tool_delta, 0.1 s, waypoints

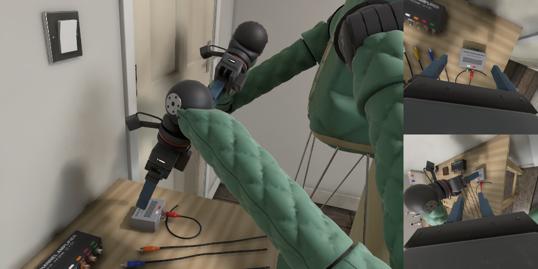R 23 237 686, -48 69 -54, 3 63 78, 34. L -88 376 559, -35 93 6, 18 0 98, 102. Camera 473, 2 41 91, 100 -5 0

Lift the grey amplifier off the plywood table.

R500500500501500500500 L491510553499500501500
